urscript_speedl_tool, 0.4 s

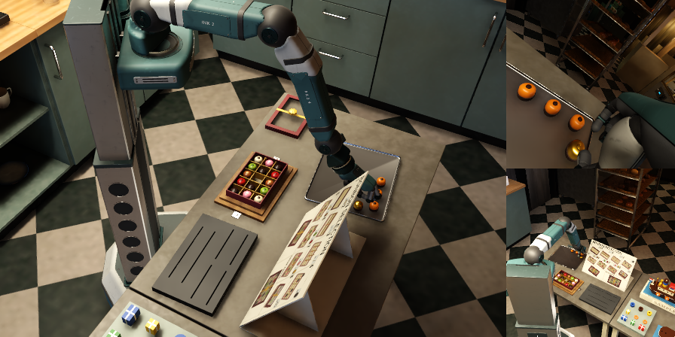R 339 1179 1040, 4 100 9, 87 0 -49, 19, tips 17 23 106, 17 70 108, 6 43 74. Base. Camera 1231, 1 71 70, 100 -2 0

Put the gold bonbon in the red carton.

speedl(in_tool([0.004, 0.002, 0.007, 0.00, 0.00, 0.00]), a=5)
rq_move(204)
set_thumb([0.000, 0.000, 0.000])
set_index([0.000, 0.000, 0.000])
set_middle([0.000, 0.000, 0.000])
set_base([0.000, 0.000, 0.000])
